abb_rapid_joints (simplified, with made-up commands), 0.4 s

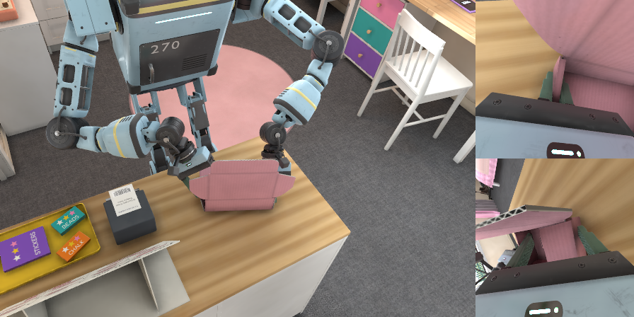R joints 54 30 -55 113 26 -70 90, 502 -67 90, 54 35 -76, -30 -77 -57, 86. L joints 99 30 -118 93 27 -40 83, 576 114 25, 59 -23 -77, -36 -93 0, 9. Torso joints 454. Base. Camera 1114 -348 1034, -55 33 -77, 44 90 7
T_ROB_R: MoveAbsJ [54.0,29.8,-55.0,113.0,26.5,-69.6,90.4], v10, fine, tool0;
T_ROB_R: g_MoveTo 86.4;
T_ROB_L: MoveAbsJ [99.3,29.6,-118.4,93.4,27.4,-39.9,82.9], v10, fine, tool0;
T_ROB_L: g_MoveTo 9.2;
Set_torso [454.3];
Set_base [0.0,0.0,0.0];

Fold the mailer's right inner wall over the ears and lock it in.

T_ROB_R: MoveAbsJ [54.0,30.5,-56.3,113.0,25.2,-69.2,91.1], v30, fine, tool0;
T_ROB_R: g_MoveTo 70.4;
T_ROB_L: MoveAbsJ [99.0,29.7,-118.1,93.5,26.3,-39.9,83.3], v10, fine, tool0;
T_ROB_L: g_MoveTo 7.3;
Set_base [-0.1,0.0,0.0];
